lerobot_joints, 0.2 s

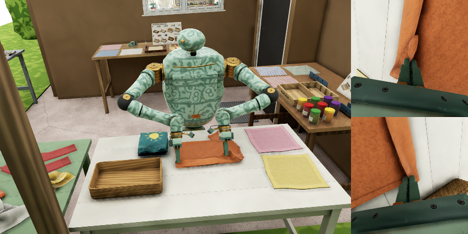R joints 87 36 -110 113 62 -81 27, 498 -145 829, 48 0 -88, 88 -1 48, 2. L joints 80 35 -102 116 64 -91 29, 480 122 834, 48 0 -88, -88 0 -48, 4. Torso joints 305. Base. Camera 1664 -195 1736, -88 4 -48, 7 100 -5
{"right_j1.pos": 87.0, "right_j2.pos": 36.4, "right_j3.pos": -110.1, "right_j4.pos": 113.0, "right_j5.pos": 62.3, "right_j6.pos": -81.2, "right_j7.pos": 27.0, "right_grip.pos": 2, "left_j1.pos": 80.5, "left_j2.pos": 34.8, "left_j3.pos": -102.3, "left_j4.pos": 115.6, "left_j5.pos": 63.8, "left_j6.pos": -90.8, "left_j7.pos": 29.3, "left_grip.pos": 3, "t1.pos": 305.4, "forward.pos": 0.0, "left.pos": 0.0, "turn_left.pos": 0.0}

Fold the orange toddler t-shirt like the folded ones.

{"right_j1.pos": 86.7, "right_j2.pos": 36.7, "right_j3.pos": -110.2, "right_j4.pos": 114.1, "right_j5.pos": 61.2, "right_j6.pos": -81.8, "right_j7.pos": 28.3, "right_grip.pos": 0, "left_j1.pos": 79.8, "left_j2.pos": 35.2, "left_j3.pos": -102.7, "left_j4.pos": 117.4, "left_j5.pos": 62.1, "left_j6.pos": -92.0, "left_j7.pos": 31.4, "left_grip.pos": 0, "t1.pos": 305.4, "forward.pos": 0.1, "left.pos": 0.1, "turn_left.pos": 0.0}
